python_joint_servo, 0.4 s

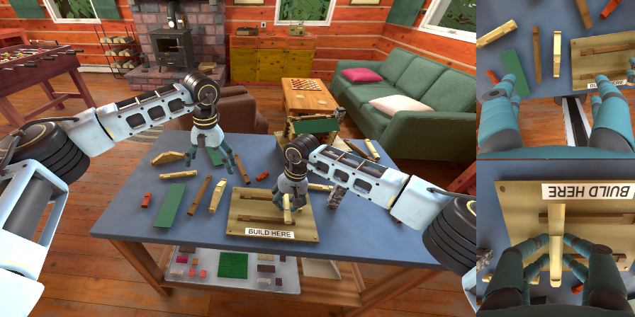R joints 82 15 -91 70 -97 85 137, 538 -47 61, 0 0 -100, -15 99 0, 16, tips 19 -15 131, 19 17 131, -19 17 131, -19 -16 130. L joints 93 40 -84 85 -88 98 -45, 533 199 191, 0 0 -100, 0 -100 0, 112, tips 19 66 131, 19 -66 131, -19 -66 131, -19 66 131. Torso joints 666. Base. Head 13 40. Camera 137 21 575, 74 18 -65, 23 -97 0
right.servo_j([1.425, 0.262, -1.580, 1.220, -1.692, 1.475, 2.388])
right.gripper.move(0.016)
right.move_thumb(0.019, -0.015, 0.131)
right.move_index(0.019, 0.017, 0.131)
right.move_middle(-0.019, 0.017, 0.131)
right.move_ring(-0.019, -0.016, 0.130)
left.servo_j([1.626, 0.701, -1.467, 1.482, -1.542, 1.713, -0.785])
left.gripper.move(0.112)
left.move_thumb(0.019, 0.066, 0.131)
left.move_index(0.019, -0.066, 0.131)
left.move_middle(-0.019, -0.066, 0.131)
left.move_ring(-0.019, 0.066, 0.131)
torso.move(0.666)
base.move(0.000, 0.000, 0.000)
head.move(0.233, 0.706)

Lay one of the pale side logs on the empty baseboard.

right.servo_j([1.390, 0.258, -1.594, 1.194, -1.707, 1.435, 2.361])
right.gripper.move(0.002)
right.move_thumb(0.019, -0.006, 0.127)
right.move_index(0.019, 0.001, 0.124)
right.move_middle(-0.019, 0.001, 0.124)
right.move_ring(-0.019, -0.002, 0.124)
